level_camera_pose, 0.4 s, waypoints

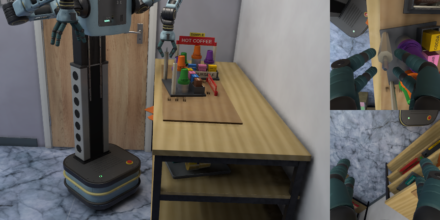R -397 311 1462, 0 100 0, 68 0 74, 112, tips 19 -66 131, 19 66 131, -19 66 131, -19 -66 131. L 34 445 1875, 0 100 0, 100 0 3, 29, tips 19 23 131, 19 -23 131, -19 -22 131, -19 22 131. Base. Camera 619, 2 39 92, 100 -6 0
R401578615500600500568500574112t500500500i500500500m500500500r500500500 L508611719500600500600500503029t500500500i500500500m500500500r500500500 B500500500

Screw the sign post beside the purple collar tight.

L512611720500600500561500579029t500500501r500499500
